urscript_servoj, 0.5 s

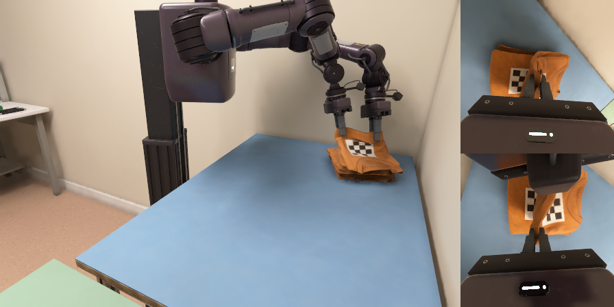R joints 104 -15 -118 69 -71 10 161, 522 85 127, 24 -13 -96, 20 -96 18, 7. L joints 93 18 -107 59 -60 21 -32, 635 70 115, 7 -32 -94, 20 -92 33, 10. Torso joints 738. Base. Camera 268 -934 431, -14 92 -37, 99 15 0
servoj([1.8233, -0.2591, -2.0595, 1.1973, -1.2399, 0.1682, 2.8068]) # right
rq_move(238) # right
servoj([1.6159, 0.3180, -1.8749, 1.0270, -1.0501, 0.3722, -0.5582]) # left
rq_move(231) # left
set_torso([0.738])
set_base([0.000, 0.000, 0.0000])

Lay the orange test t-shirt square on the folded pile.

servoj([1.7744, -0.3098, -2.0727, 1.1222, -1.2008, 0.1624, 2.8086]) # right
rq_move(240) # right
servoj([1.6083, 0.3216, -1.9063, 1.0085, -1.0503, 0.3746, -0.5746]) # left
rq_move(243) # left
set_torso([0.736])
